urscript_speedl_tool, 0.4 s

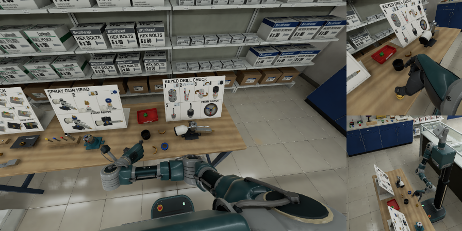R -222 614 266, -38 71 59, 85 0 53, 46, tips 15 5 124, 15 88 125, 6 43 74, -10 41 66, -21 40 59. Base. Head -8 52. Camera 710, 0 79 61, 100 0 0

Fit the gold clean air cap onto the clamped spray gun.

speedl(in_tool([-0.119, -0.078, -0.001, -0.11, 0.09, 0.12]), a=5)
rq_move(133)
set_thumb([0.000, 0.000, 0.000])
set_index([0.000, 0.000, 0.000])
set_middle([0.000, 0.000, 0.000])
set_ring([0.000, 0.000, 0.000])
set_little([0.000, -0.003, 0.003])
set_base([0.000, 0.000, 0.000])
set_head([0.00, 0.00])
